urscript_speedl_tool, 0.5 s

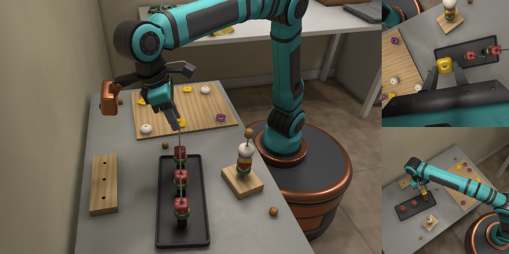R -41 462 603, 31 95 1, 5 0 -100, 35. Camera 660, 0 63 78, 100 0 0

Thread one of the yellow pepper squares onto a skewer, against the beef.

speedl(in_tool([-0.043, 0.000, 0.133, 0.00, 0.00, 0.00]), a=5)
rq_move(187)
